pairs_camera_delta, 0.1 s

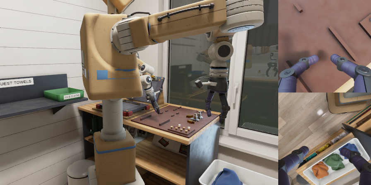R 282 88 681, 1 98 19, -17 -19 97, 61, tips 0 -39 146, 0 38 147. L 124 128 1257, 37 89 26, 24 18 -95, 22, tips 0 19 146, 0 -19 147. Base. Camera 1310, 0 -98 -19

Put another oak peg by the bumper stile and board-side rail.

R: position x=+0 y=+1 z=+0 rotation rx=-0.1 ry=+0.0 rz=+0.0 grip=-1 index index_x=+0 index_y=+0 index_z=+0 | L: position x=+34 y=+15 z=-49 rotation rx=-0.2 ry=+12.0 rz=+2.1 grip=+1 thumb thumb_x=+0 thumb_y=+0 thumb_z=+0 index index_x=+0 index_y=-1 index_z=+0 | base forward=+0 left=+0 turn_left=+0.0
